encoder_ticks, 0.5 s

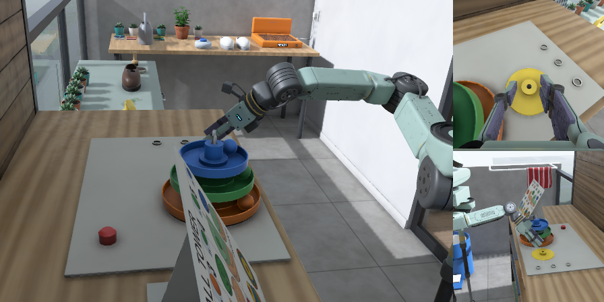R joints 89 100 -76 122 -108 66 52, 747 -211 85, 70 -14 -70, -20 -98 0, 43. Torso joints 579. Base. Camera 579 840 543, 11 -90 -42, -99 -14 6
3065,3183,1186,3439,814,2800,2643,43,579,0,0,2048

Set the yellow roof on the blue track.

3064,3179,1181,3437,808,2797,2643,43,579,-1,-2,2048
